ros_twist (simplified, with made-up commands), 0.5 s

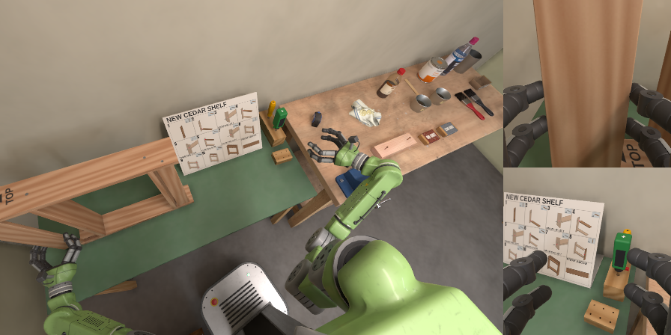R 408 -524 339, 93 17 -34, 18 -98 -1, 71, tips 18 -44 147, 18 44 147, -18 44 147, -18 -43 146. L 667 428 120, 98 -20 -1, -20 -98 1, 68, tips 18 42 146, 18 -43 146, -18 -42 147, -18 42 146. Base. Camera 230 11 1035, 29 -33 -90, -58 -81 11

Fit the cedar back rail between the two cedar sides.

right_twist: {linear: {x: 0.000, y: 0.000, z: 0.000}, angular: {x: 0.00, y: 0.00, z: 0.00}}
right_gripper: {position: 0.072}
right_thumb: {thumb_x: 0.000, thumb_y: 0.000, thumb_z: 0.000}
right_index: {index_x: 0.000, index_y: 0.000, index_z: 0.000}
right_middle: {middle_x: 0.000, middle_y: 0.000, middle_z: 0.000}
right_ring: {ring_x: 0.000, ring_y: 0.000, ring_z: 0.000}
left_twist: {linear: {x: 0.000, y: 0.001, z: 0.000}, angular: {x: 0.00, y: 0.00, z: 0.00}}
left_gripper: {position: 0.074}
left_thumb: {thumb_x: 0.000, thumb_y: 0.054, thumb_z: 0.009}
left_index: {index_x: 0.000, index_y: -0.078, index_z: 0.019}
left_middle: {middle_x: 0.000, middle_y: -0.077, middle_z: 0.019}
left_ring: {ring_x: 0.000, ring_y: 0.077, ring_z: 0.018}
cmd_vel: {linear: {x: 0.000, y: 0.000}, angular: {z: 0.000}}
